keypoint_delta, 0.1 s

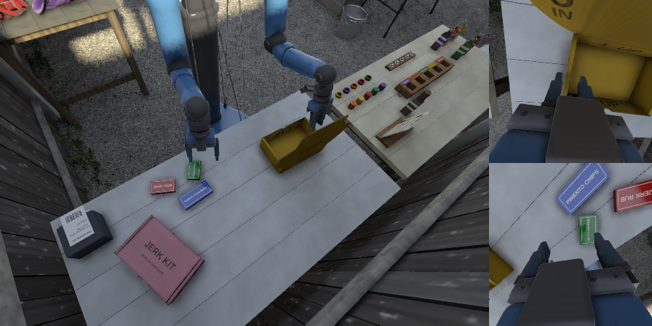R -95 776 394, 3 96 -26, -100 1 -10, 88. L 377 783 581, 16 95 -27, -86 0 -52, 32. Base. Camera 893, 7 90 43, 100 -8 0

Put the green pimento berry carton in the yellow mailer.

R462510490494501492493500507 L500500500 B500500500
